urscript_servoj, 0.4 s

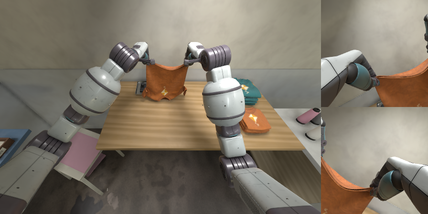R joints 54 12 -11 111 10 -72 16, 844 -150 322, 51 13 -85, 86 3 52, 0, tips 20 46 154, 29 63 155, 7 60 155. L joints 66 28 -37 110 12 -69 45, 844 76 323, 50 -15 -85, -86 3 -51, 0, tips 26 -53 153, 25 -69 156, 6 -57 153. Torso joints 489. Base. Head 0 48. Camera 190 0 672, 67 0 -74, 0 -100 0
servoj([0.9439, 0.2135, -0.1881, 1.9379, 0.1829, -1.2547, 0.2803]) # right
rq_move(255) # right
set_thumb([0.020, 0.046, 0.154]) # right
set_index([0.029, 0.063, 0.155]) # right
set_middle([0.007, 0.060, 0.155]) # right
servoj([1.1536, 0.4871, -0.6497, 1.9199, 0.2051, -1.2078, 0.7929]) # left
rq_move(255) # left
set_thumb([0.026, -0.053, 0.153]) # left
set_index([0.025, -0.069, 0.156]) # left
set_middle([0.006, -0.057, 0.153]) # left
set_torso([0.489])
set_base([0.000, 0.000, 0.0000])
set_head([0.0002, 0.8369])

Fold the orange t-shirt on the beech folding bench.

servoj([0.8087, 0.2264, -0.1812, 2.0589, 0.1431, -1.1811, 0.2931]) # right
set_thumb([0.025, 0.078, 0.141]) # right
set_index([0.028, 0.041, 0.146]) # right
set_middle([0.007, 0.051, 0.149]) # right
servoj([1.0423, 0.5322, -0.6566, 2.0403, 0.0966, -1.1717, 0.8580]) # left
set_thumb([0.025, -0.082, 0.141]) # left
set_index([0.029, -0.046, 0.146]) # left
set_middle([0.007, -0.052, 0.150]) # left
